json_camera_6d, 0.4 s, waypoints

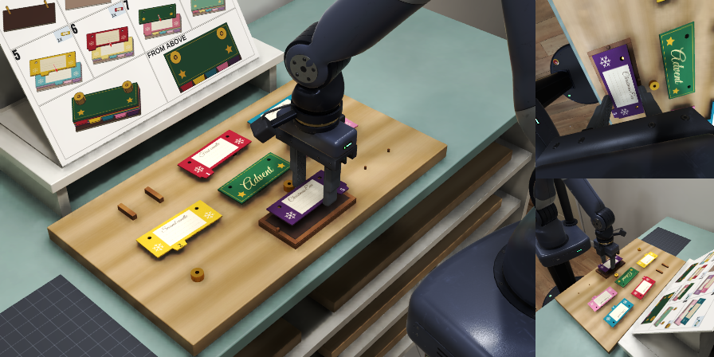R 68 12 1194, 2 76 65, -72 -44 53, 49. Camera 843, -2 -77 -64
{"arm": {"position": [0.068, 0.012, 1.194], "rotation": [-0.692, 0.475, -0.543, -0.721, -0.440, 0.535], "gripper": 0.049}}

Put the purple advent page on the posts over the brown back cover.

{"arm": {"position": [0.068, 0.027, 1.206], "rotation": [-0.693, 0.474, -0.544, -0.721, -0.437, 0.538], "gripper": 0.043}}
